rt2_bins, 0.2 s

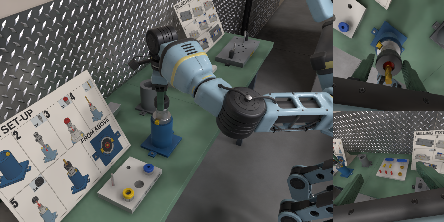R 401 -283 424, 83 38 -40, 41 -91 -1, 110. L 593 362 185, 0 0 -100, 37 -93 0, 58. Base. Camera 198 1066 739, 38 -71 -59, -88 -48 1

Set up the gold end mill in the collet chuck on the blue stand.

0 128 128 128 128 128 128 0 128 128 128 128 128 209 121 128 128 128
